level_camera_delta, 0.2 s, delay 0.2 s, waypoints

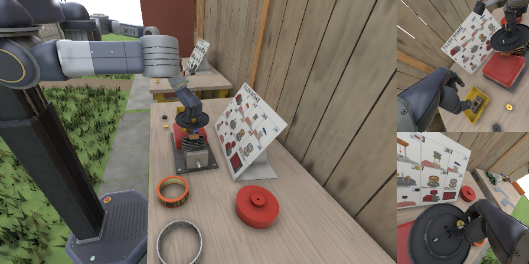R -16 386 675, 1 100 0, 75 0 -66, 10, tips 15 30 124, 15 64 125, 6 45 63, -10 43 56, -22 42 51. L -130 300 991, 0 100 0, -98 0 21, 22, tips 15 -21 124, 16 -72 125, 6 -43 74, -10 -40 66, -21 -40 59. Base. Camera 606, 1 56 83, 100 -1 0

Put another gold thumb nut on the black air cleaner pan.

R502500499500463501503t500498500i501502500m500500500r500499501l500500500 L491535493500501500499t500500500i500500500m500500500r500500500l500500500 B500500500
